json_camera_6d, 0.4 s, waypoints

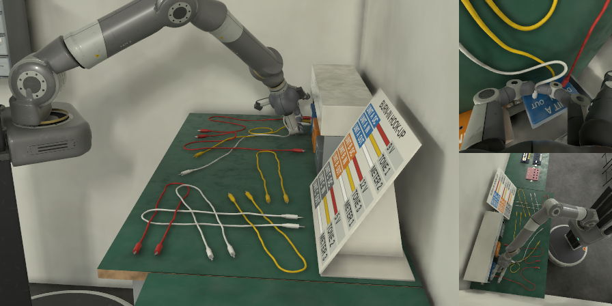R 235 -89 1783, 46 64 62, 9 -72 69, 0, tips 0 -12 157, 30 126 156, 0 9 159, -30 126 156. Base. Camera 560, 0 -94 -35
{"arm": {"position": [0.235, -0.089, 1.783], "rotation": [-0.885, 0.255, 0.389, 0.094, -0.722, 0.686], "gripper": 0.000, "thumb": [0.000, -0.012, 0.157], "index": [0.030, 0.126, 0.156], "middle": [0.000, 0.009, 0.159], "ring": [-0.030, 0.126, 0.156]}, "base": [0.000, 0.000, 0.000]}

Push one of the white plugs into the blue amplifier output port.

{"arm": {"position": [0.249, -0.090, 1.779], "rotation": [-0.885, 0.256, 0.390, 0.093, -0.722, 0.685], "gripper": 0.000, "thumb": [0.000, -0.003, 0.151], "index": [0.030, 0.126, 0.156], "middle": [0.000, -0.008, 0.148], "ring": [-0.030, 0.126, 0.156]}, "base": [0.000, 0.000, 0.001]}
